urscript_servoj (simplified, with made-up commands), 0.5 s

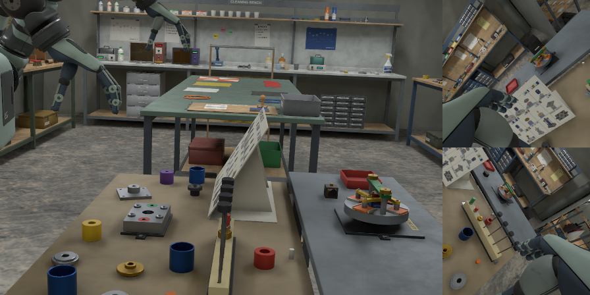R joints 158 -2 -86 113 -75 -27 -23, 341 -451 370, 0 0 -100, 100 0 0, 81, tips 13 -10 103, 18 89 104, 3 90 105, -11 90 102. L joints 152 -1 60 68 71 -34 -22, 525 14 462, 0 1 -100, -100 0 0, 81, tips 13 10 103, 18 -89 104, 3 -89 105, -11 -90 102. Torso joints 709. Base. Camera 390 -1382 502, 20 96 -21, 98 -19 4
right: servoj([2.7541, -0.0425, -1.5080, 1.9735, -1.3098, -0.4763, -0.4062])
right: rq_move(0)
right: set_thumb([0.013, -0.010, 0.103])
right: set_index([0.018, 0.089, 0.104])
right: set_middle([0.003, 0.090, 0.105])
right: set_ring([-0.011, 0.090, 0.102])
left: servoj([2.6550, -0.0115, 1.0433, 1.1890, 1.2399, -0.5996, -0.3889])
left: rq_move(0)
left: set_thumb([0.013, 0.010, 0.103])
left: set_index([0.018, -0.089, 0.104])
left: set_middle([0.003, -0.089, 0.105])
left: set_ring([-0.011, -0.090, 0.102])
set_torso([0.709])
set_base([0.000, 0.000, 0.0000])

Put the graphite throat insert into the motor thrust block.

right: servoj([2.7609, -0.0574, -1.5167, 1.9887, -1.3131, -0.4814, -0.4111])
left: servoj([2.6632, 0.0081, 1.0522, 1.2132, 1.2422, -0.5917, -0.3831])
set_base([0.033, -0.043, 0.0178])
